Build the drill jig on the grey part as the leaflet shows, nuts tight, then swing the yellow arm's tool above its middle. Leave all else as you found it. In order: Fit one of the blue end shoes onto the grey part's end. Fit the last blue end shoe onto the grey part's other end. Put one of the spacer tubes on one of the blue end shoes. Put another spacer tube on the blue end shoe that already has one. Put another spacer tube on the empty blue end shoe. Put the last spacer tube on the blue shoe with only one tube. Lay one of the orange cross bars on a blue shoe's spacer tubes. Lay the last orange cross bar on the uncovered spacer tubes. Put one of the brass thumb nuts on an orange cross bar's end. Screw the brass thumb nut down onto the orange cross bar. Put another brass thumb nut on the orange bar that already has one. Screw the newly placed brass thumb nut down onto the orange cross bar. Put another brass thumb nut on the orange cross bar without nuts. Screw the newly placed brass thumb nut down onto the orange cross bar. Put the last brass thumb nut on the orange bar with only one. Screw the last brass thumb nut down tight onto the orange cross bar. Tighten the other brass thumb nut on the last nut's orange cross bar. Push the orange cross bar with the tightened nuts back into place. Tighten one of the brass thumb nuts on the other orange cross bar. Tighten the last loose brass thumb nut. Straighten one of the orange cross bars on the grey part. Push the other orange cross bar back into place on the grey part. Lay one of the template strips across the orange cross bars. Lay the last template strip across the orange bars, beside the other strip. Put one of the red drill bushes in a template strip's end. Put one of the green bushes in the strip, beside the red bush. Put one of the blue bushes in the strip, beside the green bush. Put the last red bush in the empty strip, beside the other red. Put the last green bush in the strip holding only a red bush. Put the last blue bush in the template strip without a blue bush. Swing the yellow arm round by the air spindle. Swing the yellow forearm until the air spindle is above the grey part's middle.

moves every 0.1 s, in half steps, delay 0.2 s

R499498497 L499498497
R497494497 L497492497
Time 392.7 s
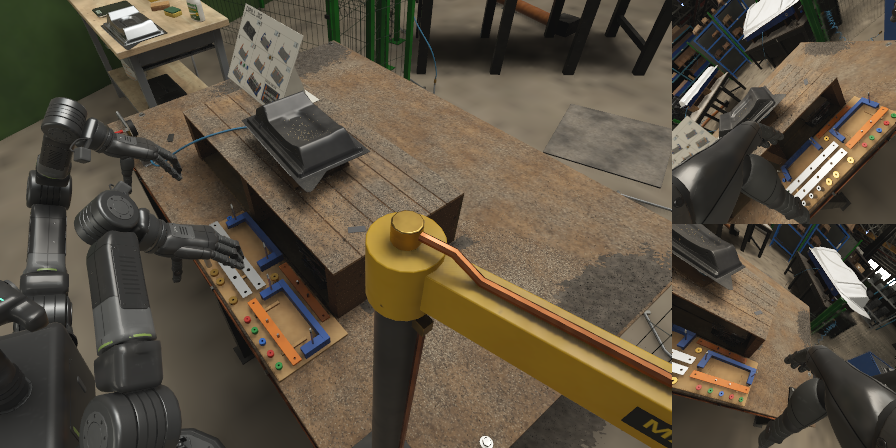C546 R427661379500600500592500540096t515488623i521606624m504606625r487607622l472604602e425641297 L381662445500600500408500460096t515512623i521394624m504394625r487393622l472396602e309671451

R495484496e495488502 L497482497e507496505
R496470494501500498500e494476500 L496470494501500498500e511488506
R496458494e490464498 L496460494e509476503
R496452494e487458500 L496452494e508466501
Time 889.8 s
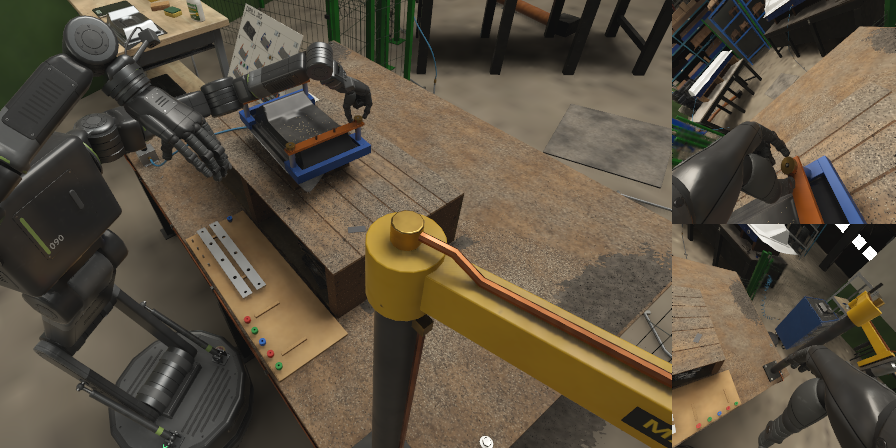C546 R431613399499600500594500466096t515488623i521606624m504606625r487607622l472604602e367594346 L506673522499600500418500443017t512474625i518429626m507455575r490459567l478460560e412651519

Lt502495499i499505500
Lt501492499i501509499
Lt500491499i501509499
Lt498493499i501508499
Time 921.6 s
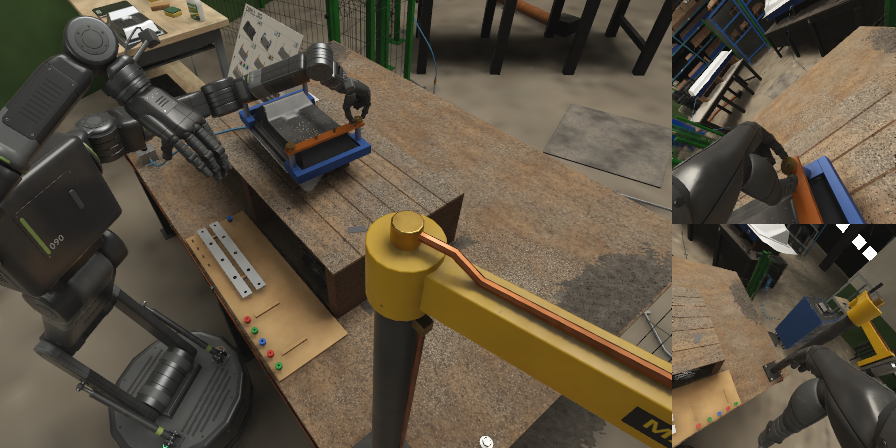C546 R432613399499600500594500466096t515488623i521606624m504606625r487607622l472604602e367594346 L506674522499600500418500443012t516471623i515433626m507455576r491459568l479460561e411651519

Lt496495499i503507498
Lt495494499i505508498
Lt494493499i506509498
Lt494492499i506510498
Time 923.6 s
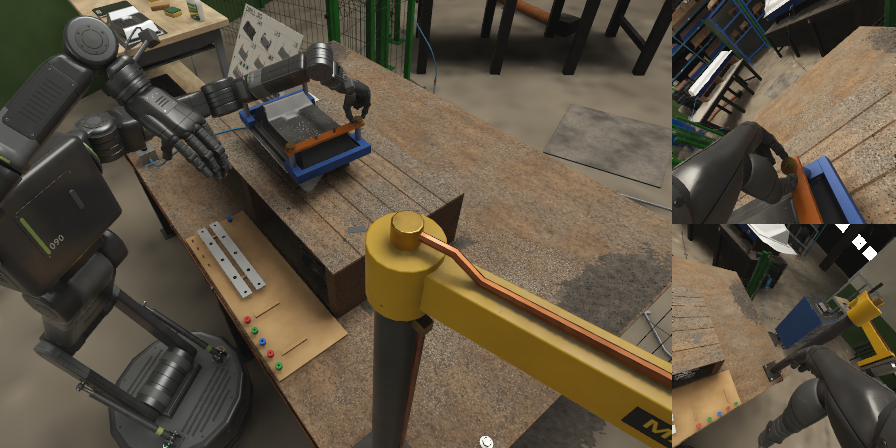C546 R432613399499600500594500466096t515488623i521606624m504606625r487607622l472604602e367594346 L506674522499600500418500443011t517471624i515434626m507455576r491459568l479460561e411651519

Lt496494499i504507498
L496498499t494493499i506508498
Lt493492499i506509498
Lt494491499i505510498
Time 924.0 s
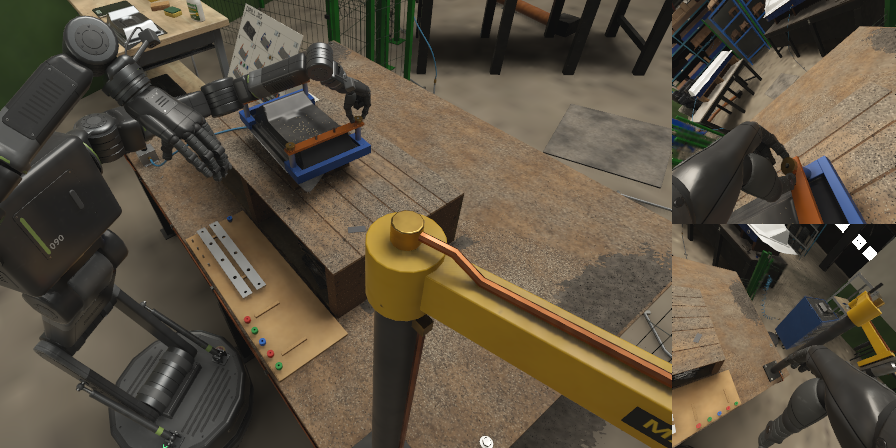C546 R432613399499600500594500466096t515488623i521606624m504606625r487607622l472604602e367593346 L506674522499600500418500443010t512470624i519434627m507455576r491459568l479460561e411651519

Lt496491499i504511498
Lt497491499i502511498
Lt496498500i503504500
Lt495501500i503501500
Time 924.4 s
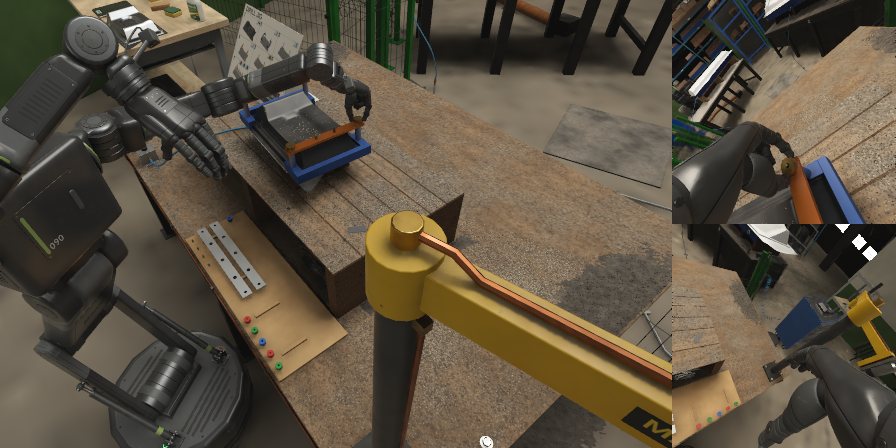C546 R432613399499600500594500466096t515488623i521606624m504606625r487607622l472604602e367593346 L506674522499600500418500443004t503465624i528438626m507455576r491459568l479460561e412651519

Lt495503500i504499500
Lt498504500i501497500
Lt506507500i495493500
Lt513508500i487492500
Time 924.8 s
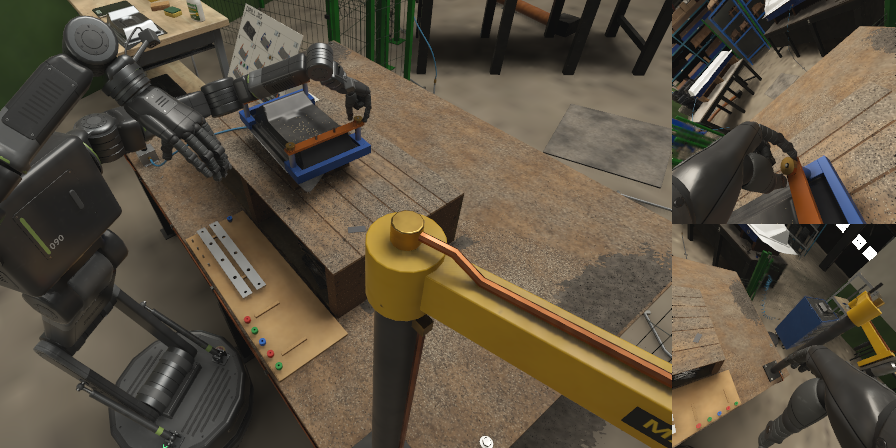C546 R431613399499600500594500466096t515488623i521606624m504606625r487607622l472604602e367593346 L506674522499600500418500443006t498468624i532438627m507455576r491459568l479460561e412651519

Lt516507499i484494499
Lt512502499i489499499
Lt506497499i496504499
Lt502493499i500508499
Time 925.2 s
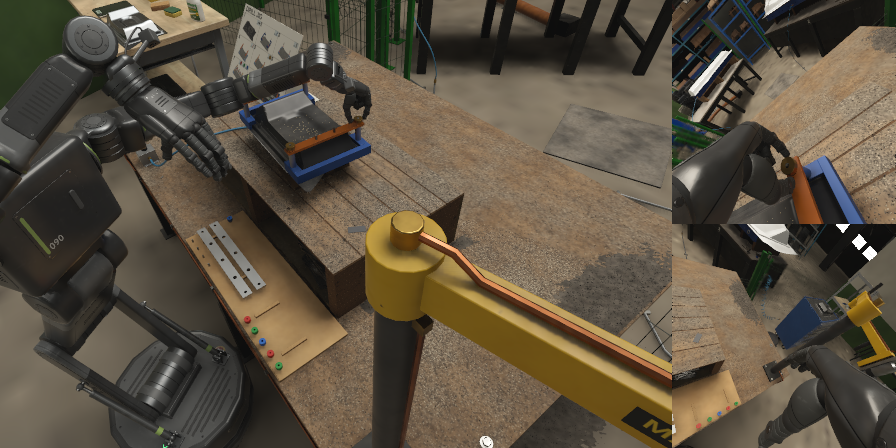C546 R432613399499600500594500466096t515488623i521606624m504606625r487607622l472604602e367594346 L506674522499600500418500443017t515475624i515430626m507455576r491459568l479460561e411651519

Lt500491499i501509499
Lt498494499
Li502507499
Lt496494499i503507499
Lt495494499i505508498
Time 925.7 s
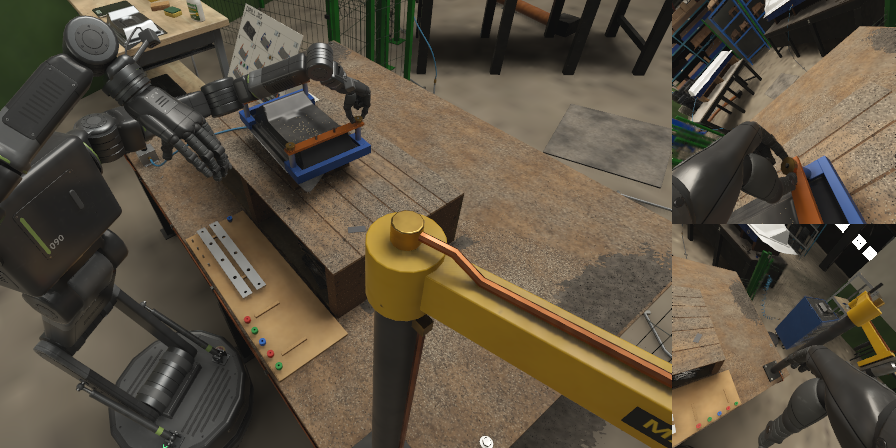C546 R432613399499600500594500466096t515488623i521606624m504606625r487607622l472604602e367594346 L506674522499600500418500443011t516470624i515434626m507455576r491459568l479460561e412651519

Lt493493499i506509498
Lt493491499i506510498
Lt495491499i505510498
Lt497491499i503510498
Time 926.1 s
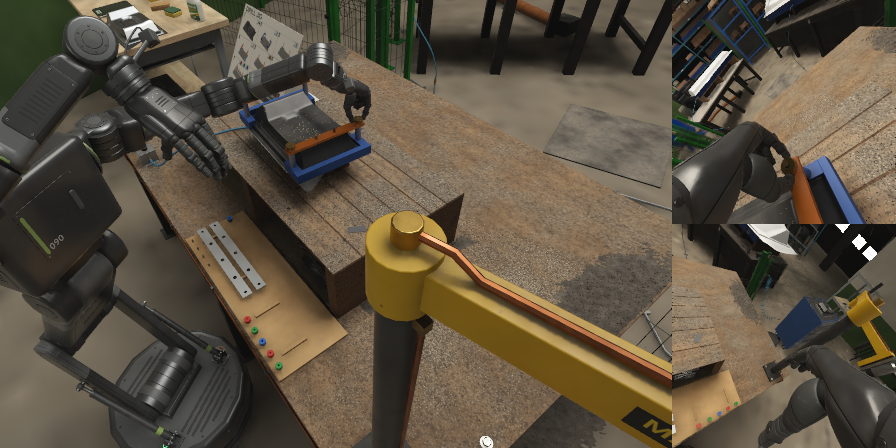C546 R432613399499600500594500466096t515488623i521606624m504606625r487607622l472604602e367593346 L506674522499600500418500443009t509469624i522435626m507455576r491459568l479460561e412651519

Lt498491499i501510498
Lt496499500i503502500
Lt494502500i504499500
Lt496504500i502498500
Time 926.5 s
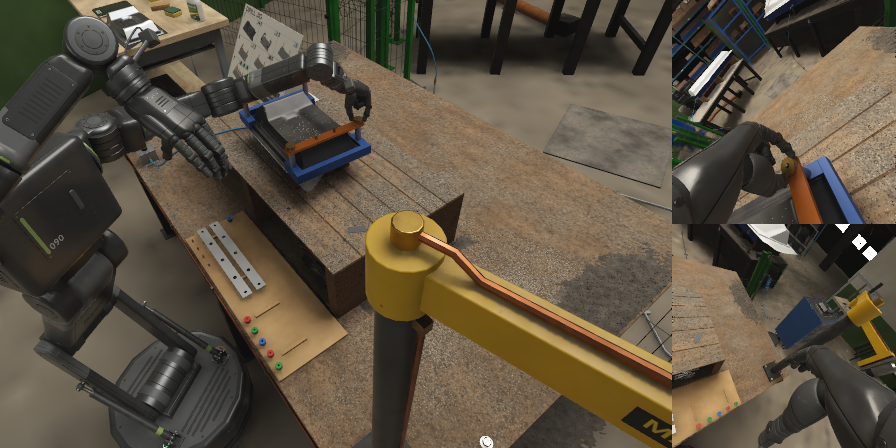C546 R432613399499600500594500466096t515488623i521606624m504606625r487607622l472604602e367593346 L506674522499600500418500443002t502464624i529439626m507455576r491459568l479460561e412651519

Lt502507500i497495500
Lt510509500i490492500
Lt516508500i485493500
Lt515504500i488497500
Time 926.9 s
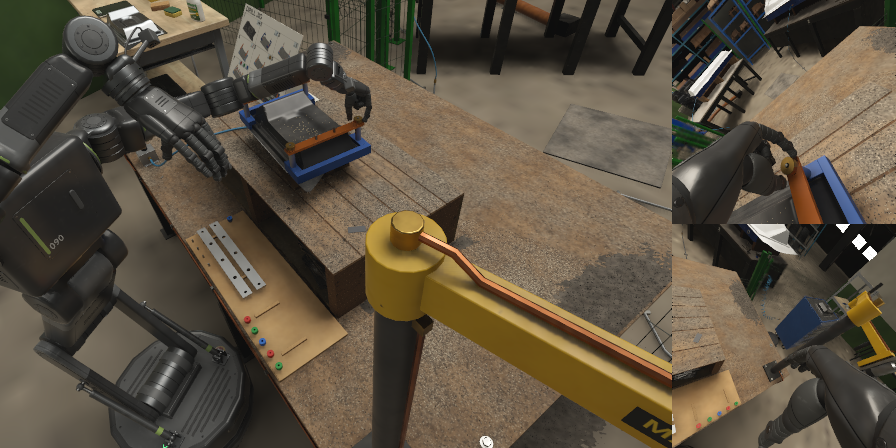C546 R431613399499600500594500466096t515488623i521606624m504606625r487607622l472604602e367593346 L506674522499600500418500443010t500470624i529436626m507455576r491459568l479460561e412651519

Lt508499500i493502500
Lt503494499i498507499
Lt501491499i501509499
Lt499492499i502508499
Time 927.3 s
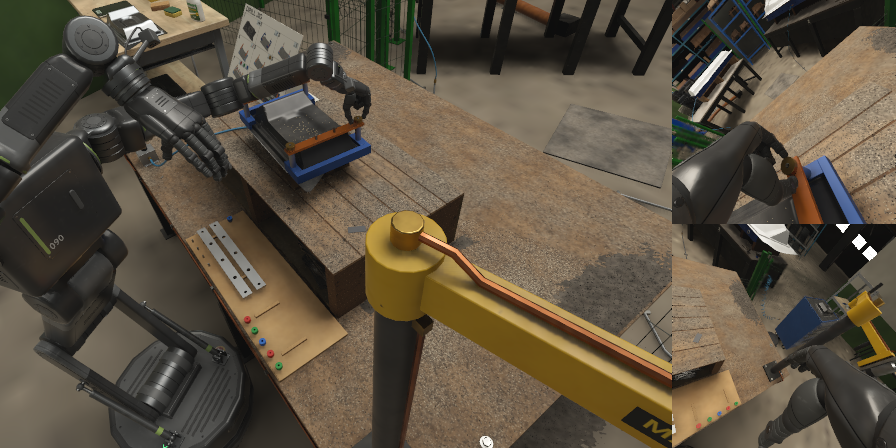C546 R432613399499600500594500466096t515488623i521606624m504606625r487607622l472604602e367594346 L506674522499600500418500443016t516474624i515432626m507455576r491459568l479460561e411651519

Lt498494499
Lt496494499i502507498
Lt495494499i504508498
Lt494493499i506508498
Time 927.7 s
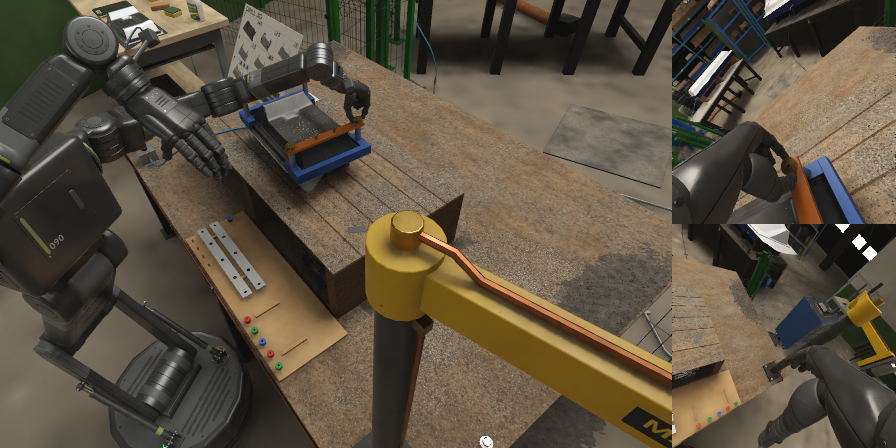C546 R431613399499600500594500466096t515488623i521606624m504606625r487607622l472604602e367594346 L506674522499600500418500443011t515470624i516434627m507455576r491459568l479460561e412651519

Lt494492499i506509498
Lt495491499i505510498
Lt496490499i504511498
Lt497491499
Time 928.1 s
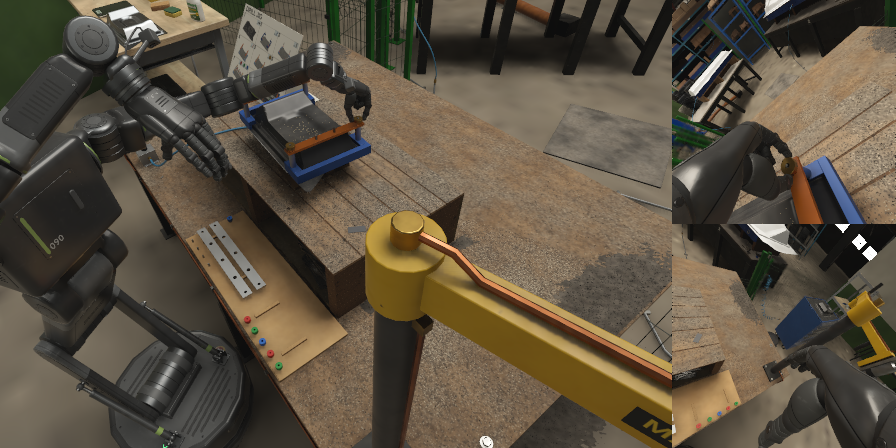C546 R432613399499600500594500466096t515488623i521606624m504606625r487607622l472604602e367594346 L506674522499600500418500443007t507468624i525436626m507455576r491459568l479460561e412651519

Lt495498500i502503500
Lt495502500i503500500
Lt495503500i503499500
Lt500505500i500496500
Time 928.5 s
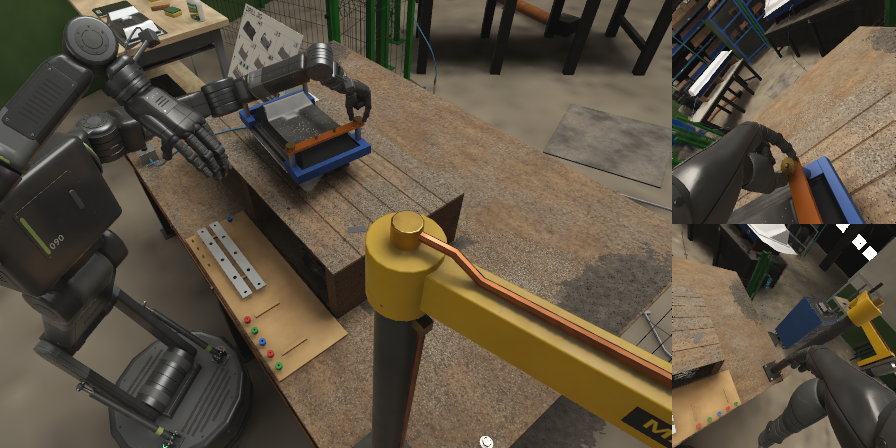C546 R432613399499600500594500466096t515488623i521606624m504606625r487607622l472604602e367593346 L506674522499600500418500443003t500465624i530439627m507455576r491459568l479460561e412651519

Lt507508500i493493500
Lt515508500i487492500
Lt516506500i486495500
Lt511501499i491500499
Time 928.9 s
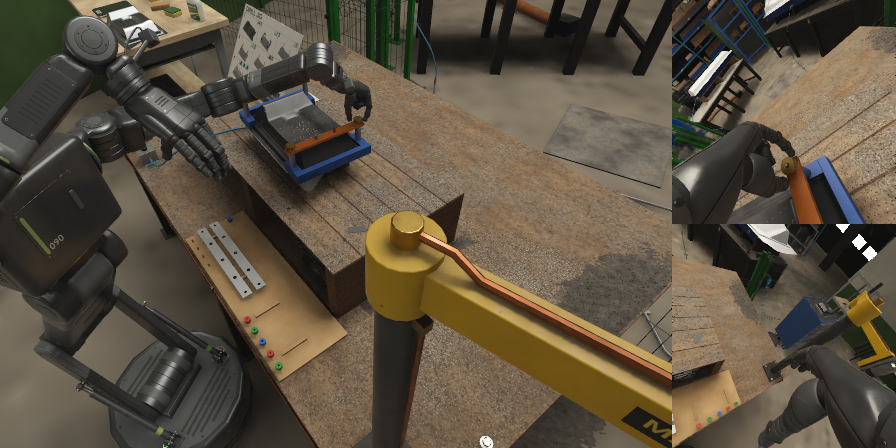C546 R431613399499600500594500466096t515488623i521606624m504606625r487607622l472604602e367593346 L506674522499600500418500443015t506473625i524432627m507455576r491459568l479460561e412651519

Lt504496499i496505499
Lt501492499i500508499
Lt500492499i501508499
Lt498494499
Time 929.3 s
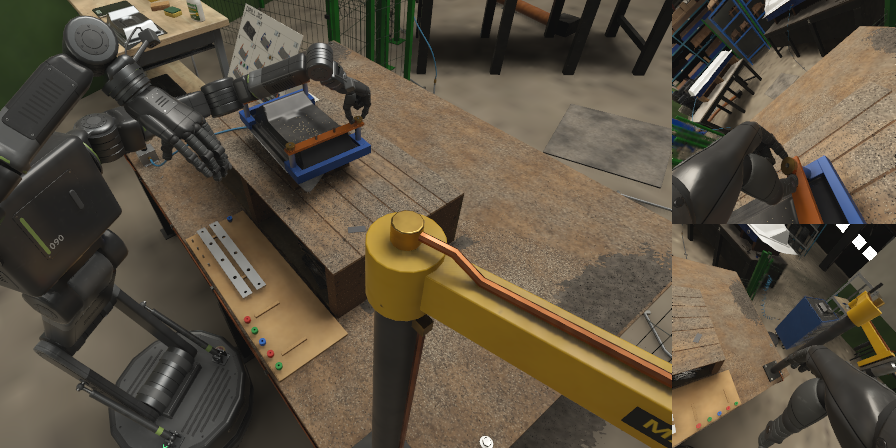C546 R432613399499600500594500466096t515488623i521606624m504606625r487607622l472604602e367594346 L506674522499600500418500443012t516471624i515434626m507455576r491459568l479460561e412651519

Li501507499
Lt498495499i502507499
Lt497494499
Lt496494498i503507498
Li504508498
Lt496494498
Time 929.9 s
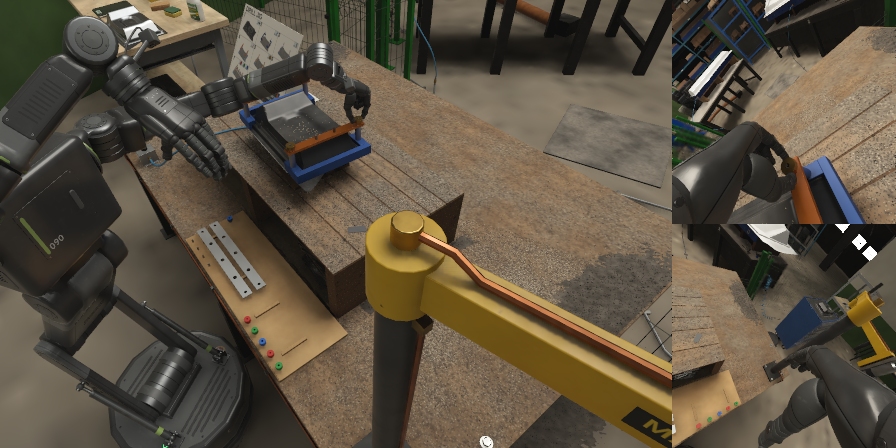C546 R432613399499600500594500466096t515488623i521606624m504606625r487607622l472604602e367593346 L506674522499600500418500443011t514470624i516434626m507455576r491459568l479460561e412651519

Lt497494499i503508498
hold
Lt498502501i502499500
Lt497505500i502496500
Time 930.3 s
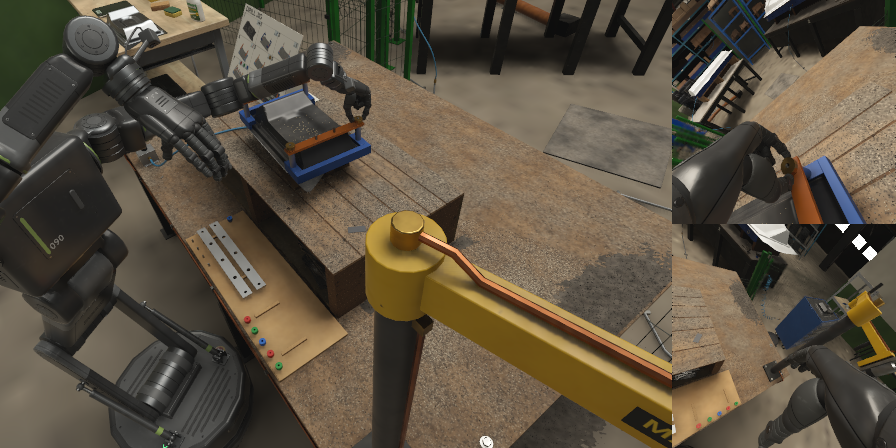C546 R432613399499600500594500466096t515488623i521606624m504606625r487607622l472604602e367593346 L506674522499600500418500443010t510469624i521435626m507455576r491459568l479460561e412651519

Lt498505500i500496500
Lt502504500i497497500
Lt506503500i494498500
Lt509502500i493499500
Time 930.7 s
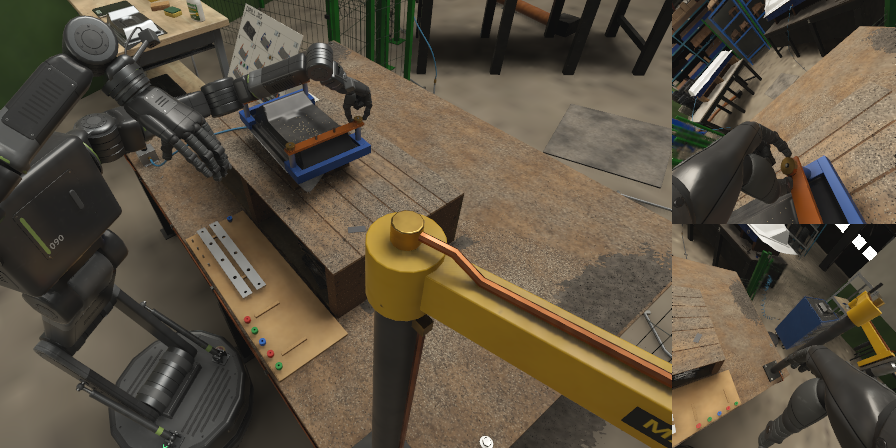C546 R431613399499600500594500466096t515488623i521606624m504606625r487607622l472604602e367593346 L506674522499600500418500443016t507474624i522431626m507455576r491459568l479460561e412651519

Lt506500500i495501500
Lt503496500i498504500
Lt501492499i500508499
Lt500491499i501509499
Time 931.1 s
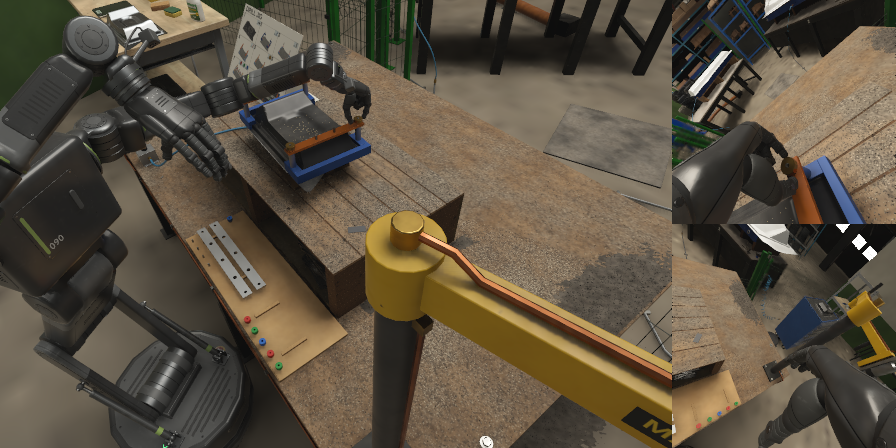C546 R432613399499600500594500466096t515488623i521606624m504606625r487607622l472604602e367594346 L506674522499600500418500443018t516476624i515431626m507455576r491459568l479460561e412651519

Lt499493499
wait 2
Lt498494498
Li502508498
hold
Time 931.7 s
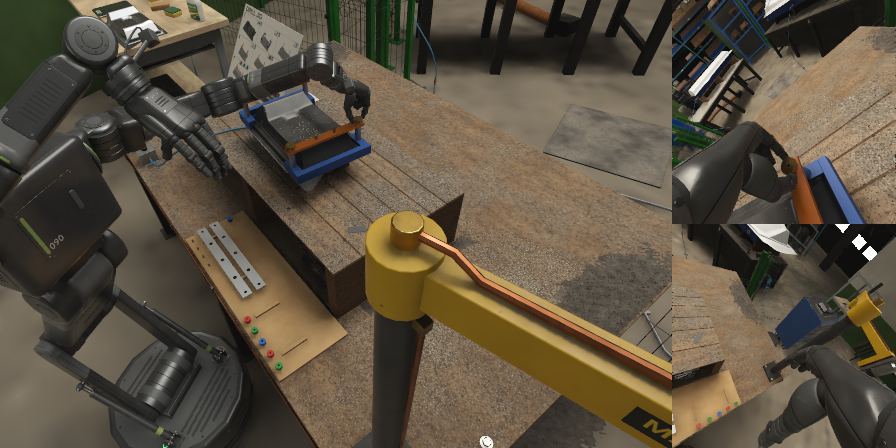C546 R432613399499600500594500466096t515488623i521606624m504606625r487607622l472604602e367594346 L506674522499600500418500443012t514471624i515434626m507455576r491459568l479460561e412651519

Lt498494499
Li502507498
hold
Lt500501500i501500500
Lt500505500i501497500
Lt500505500i501496500
Lt501504500i500498500
Lt502502500i498499500
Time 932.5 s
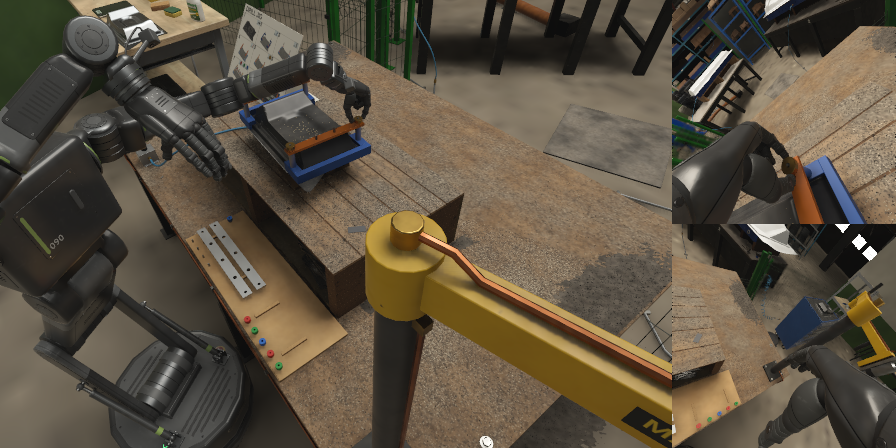C546 R432613399499600500594500466096t515488623i521606624m504606625r487607622l472604602e367594346 L506674522499600500418500443015t513473624i517432626m507455576r491459568l479460561e412651519

Lt503501500i497500500
Lt503500500
Lt502497500i499502500
Lt501494499i501506499
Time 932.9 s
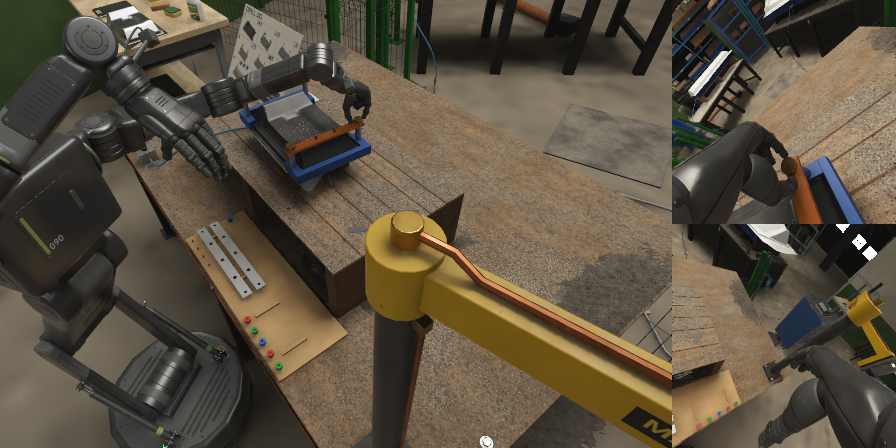C546 R432613399499600500594500466096t515488623i521606624m504606625r487607622l472604602e367594346 L506674522499600500418500443019t515476624i515430626m507455576r491459568l479460561e412651519

Lt500491499i501509499
Lt498492499i501509499
hold
hold
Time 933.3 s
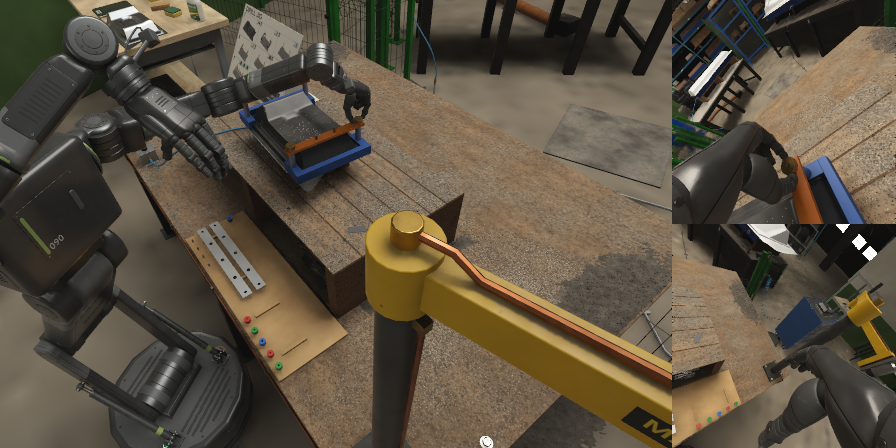C546 R432613399499600500594500466096t515488623i521606624m504606625r487607622l472604602e367594346 L506674522499600500418500443012t517471624i515434626m507455576r491459568l479460561e412651519

L496498499
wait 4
Lt499494499
Lt501494499
Lt501498499i501503499
Lt501503500i501498500
Lt500505500i500496500
hold
Lt500503500
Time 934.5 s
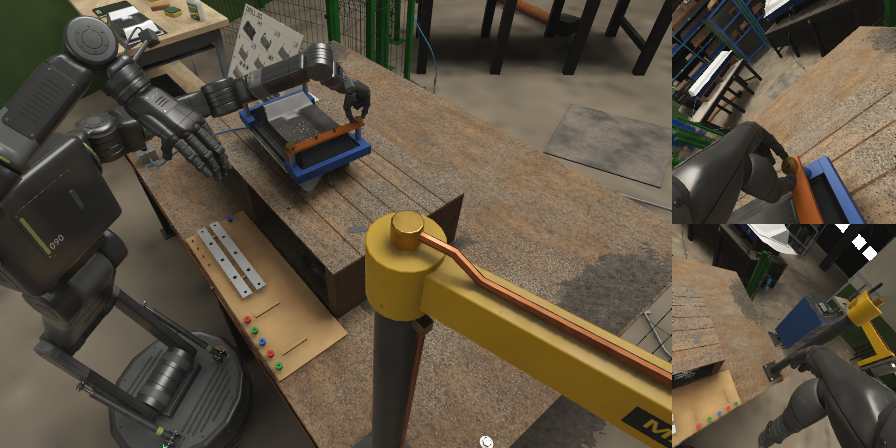C546 R432613399499600500594500466096t515488623i521606624m504606625r487607622l472604602e367594346 L506674522499600500418500443014t515472624i515432626m507455576r491459568l479460561e411651519

hold
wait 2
Li500499499m500501499r500500499l500500499
Li500500499r499501499l500501499
Lt500499500i500501499
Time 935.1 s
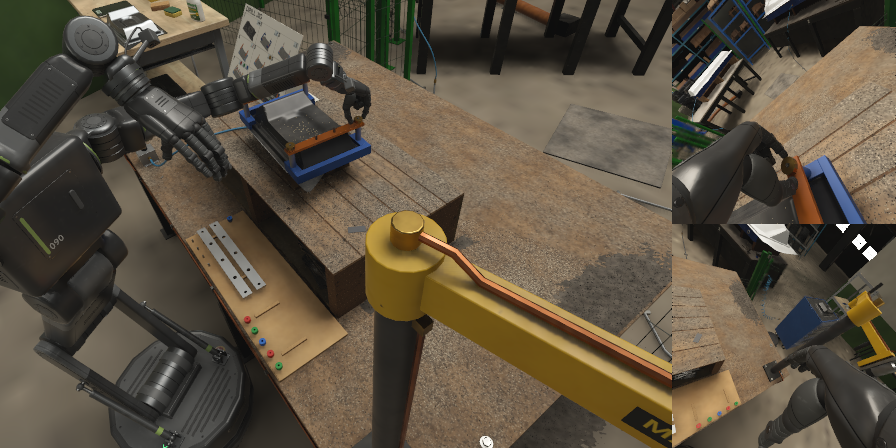C546 R432613399499600500594500466096t515488623i521606624m504606625r487607622l472604602e367594346 L506674522499600500418500443019t515476624i515430626m507455576r491459567l479460561e411651519

L496492499t500504500i500497499
L496486499i500496500
L496474499
L497460497
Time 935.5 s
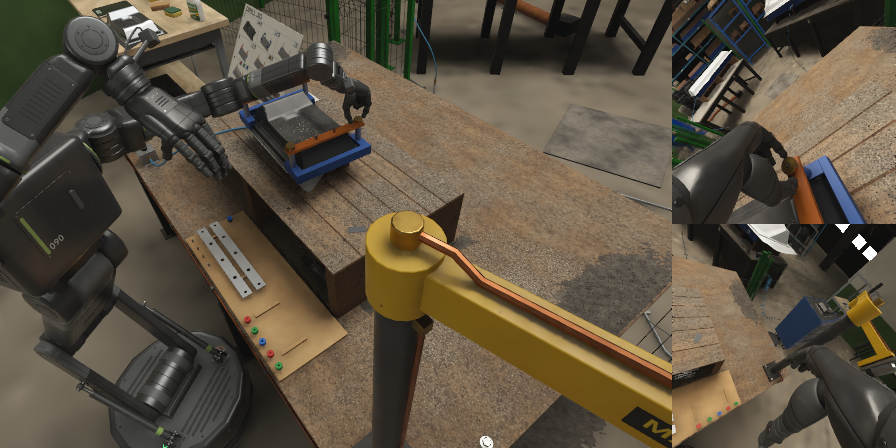C546 R432613399499600500594500466096t515488623i521606624m504606625r487607622l472604602e367594346 L506673522499600500418500443022t515479624i515428625m507456575r490460567l479461560e412650519

L497446497m499501500
L497440497
L496454499
hold
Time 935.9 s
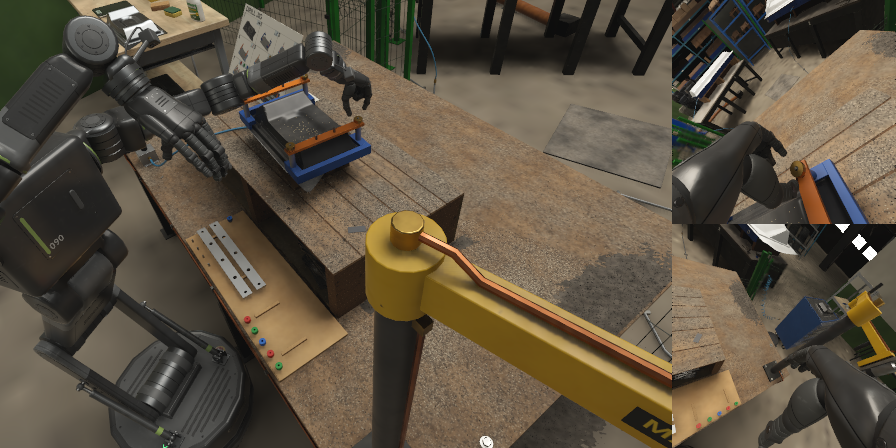C546 R432613399499600500594500466096t515488623i521606624m504606625r487607622l472604602e367594346 L506664522499600500418500443024t515480624i515427625m506457575r490460567l479461560e413646516

L496494499
hold
hold
hold
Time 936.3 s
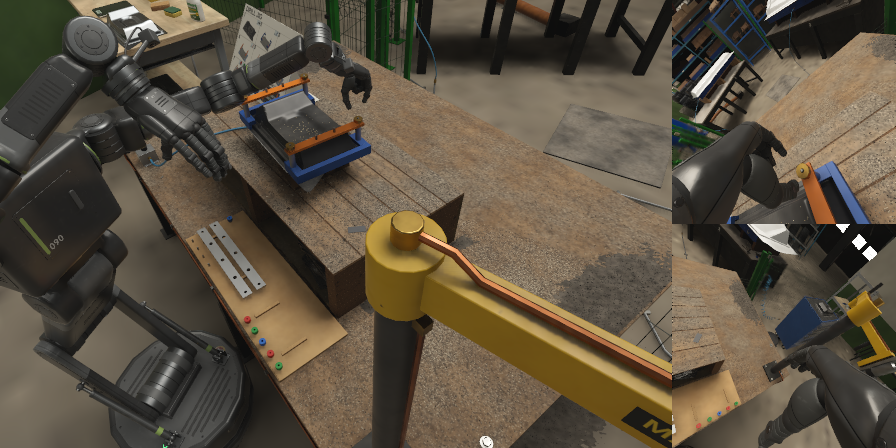C546 R432613399499600500594500466096t515488623i521606624m504606625r487607622l472604602e367594346 L506661522499600500418500443023t515480624i515427625m506457575r490460567l479461560e414645516

Lt500505501i501493501m500500506
Lt500515502i500482502m499496524
Lt500525500i503475500m498471544
Lt501526498i506478497m499448540
Li506487497m501449522
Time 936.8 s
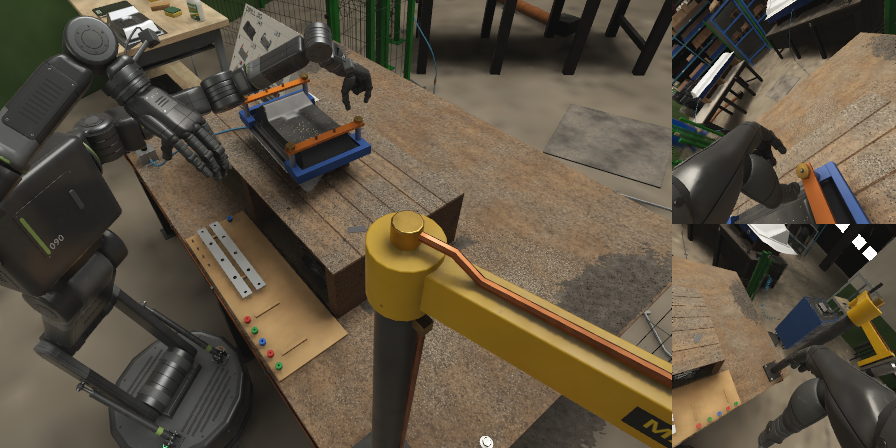C546 R431613399499600500594500466096t515488623i521606624m504606625r487607622l472604602e367593346 L506661522499600500418500443042t514490626i516412628m505456593r490460567l479461560e414645516

Li505494498m502466505
Lm502484500
Lt500501500
hold
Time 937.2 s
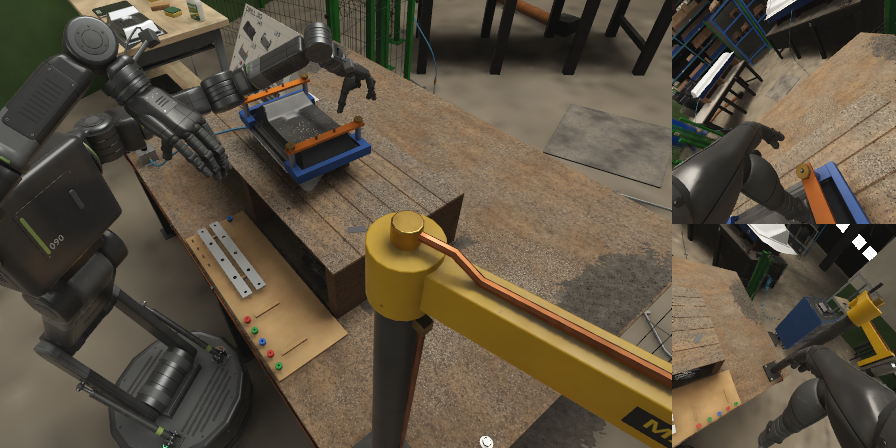C546 R432613399499600500594500466096t515488623i521606624m504606625r487607622l472604602e367593346 L506661522499600500418500443096t515512623i523397625m506398626r490460567l479461560e414645516

hold
L496498499500492500500t500496501i500501500m500504500
L498500499500484500500t500491502i500507500m500510500
L499508497500476500500t500486501i501508499m500512500
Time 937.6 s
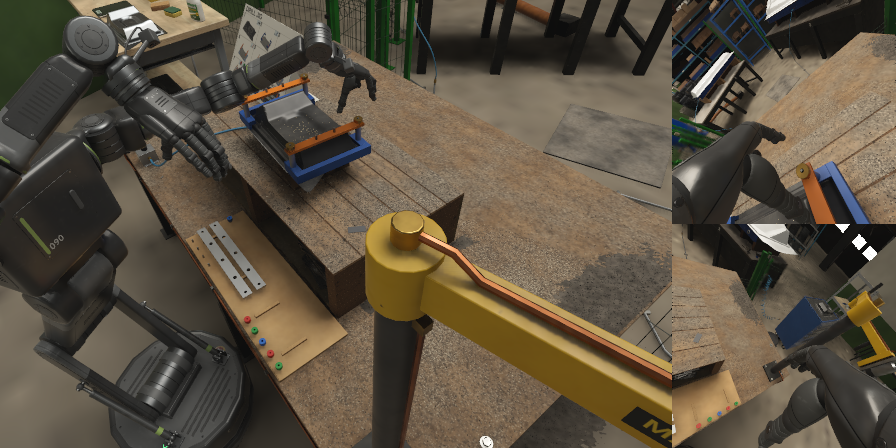C546 R431613399499600500594500466096t515488623i521606624m504606625r487607622l472604602e367593346 L506661522499600500419499442096t515512623i523400626m507395625r490460567l479461560e414645515

L499514497500472500500t500488501i501506499m500512500
L497514497501470498500i500507499m500512500
L499510497501468498500t500494499i500511500m500512500
L499510497501468498500t500491499i500511500m500512500
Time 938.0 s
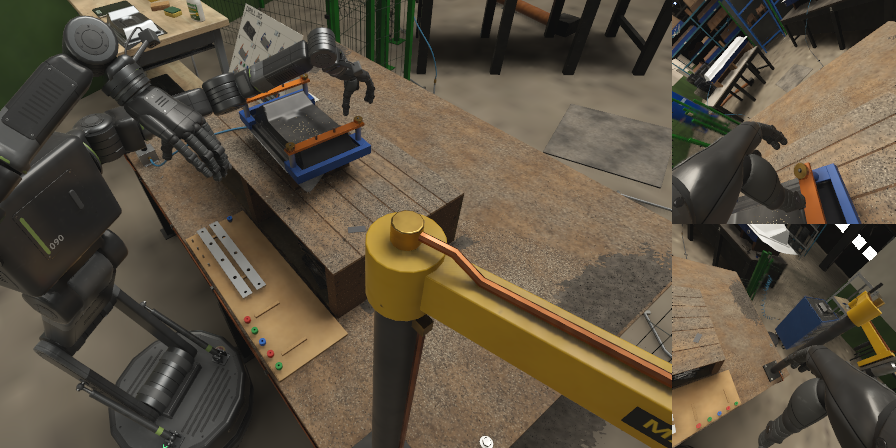C546 R432613399499600500594500466096t515488623i521606624m504606625r487607622l472604602e367594346 L506664522499600500431500428072t515497625i524410626m507411625r490460567l479461560e416645512

L497510497500470500500t500491500i500512500m500512500
L497514497500476500500t500490500i500510500m500505500
L497514497500482500500t500490500i500505500m500505500e507496488
L496508499502490501500t500500499m500502500
